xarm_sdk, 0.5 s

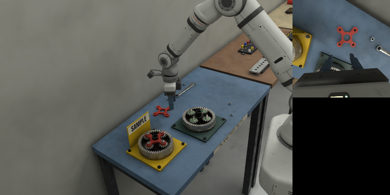R 588 -106 73, -2 0 -100, 28 -96 -1, 55. Base. Camera 143 881 814, 42 -73 -54, -89 -44 -11
arm.set_servo_cartesian([587.5, -105.7, 73.0, -179.5, 0.8, 16.1])
arm.set_gripper_position(424)
base.move(0.0, 0.0, 0.0)

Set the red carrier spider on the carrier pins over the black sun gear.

arm.set_servo_cartesian([646.0, -116.9, 36.6, -179.7, 0.5, 8.6])
arm.set_gripper_position(404)
